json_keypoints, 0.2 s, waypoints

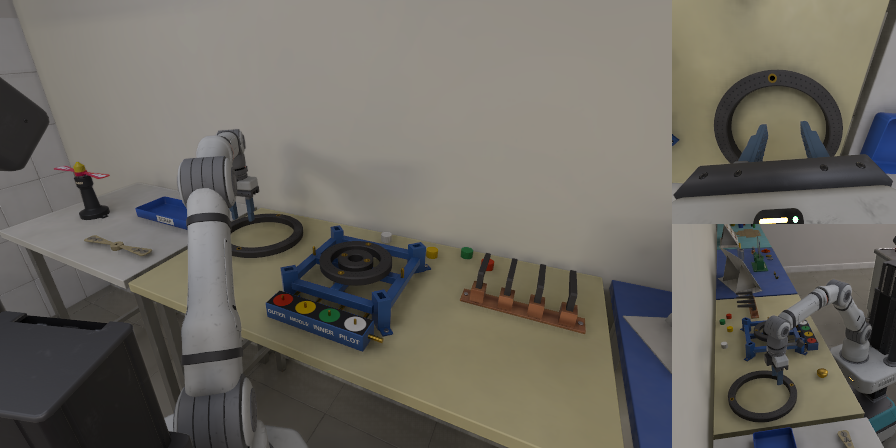R 661 195 96, 0 -1 -100, 15 99 -1, 46. Base. Camera -313 -282 560, 88 17 -43, 17 -98 -4
{"arm": {"points": [661.5, 196.2, 216.4, 656.3, 161.9, 96.8, 666.2, 227.6, 96.0]}, "base": [0.0, 0.0, 0.000]}

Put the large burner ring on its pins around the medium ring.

{"arm": {"points": [684.5, 249.6, 208.9, 681.9, 216.0, 89.0, 687.6, 282.1, 88.8]}, "base": [0.1, 0.0, 0.000]}
